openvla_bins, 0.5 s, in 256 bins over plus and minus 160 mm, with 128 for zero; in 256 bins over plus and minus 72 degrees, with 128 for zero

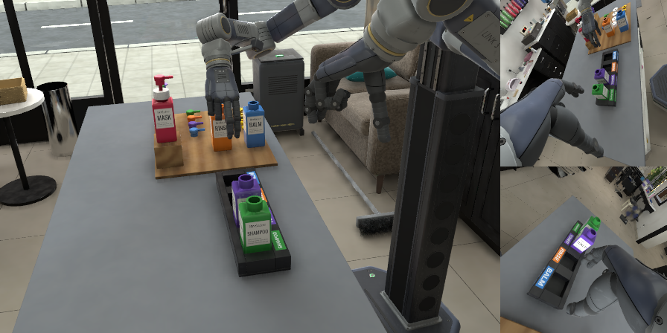R -47 -100 1163, 3 89 46, 18 45 -88, 78, tips 15 0 125, 23 93 125, 6 93 125, -10 40 65, -21 39 58. L 145 -64 705, 3 88 47, 70 31 -65, 96, tips 15 12 123, 23 -106 124, 6 -106 125, -10 -40 66, -21 -39 60. Base. Camera 627, -3 -88 -46

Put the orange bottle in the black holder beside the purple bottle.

110 84 210 129 129 128 209 128 128 128 128 128 128 128 128 128 128 128 129 128 128 128 128 128 128 128 128 128 255 128 128 128 128 128 128 128 128 128 128 128 128 128 128 128 128 128 128
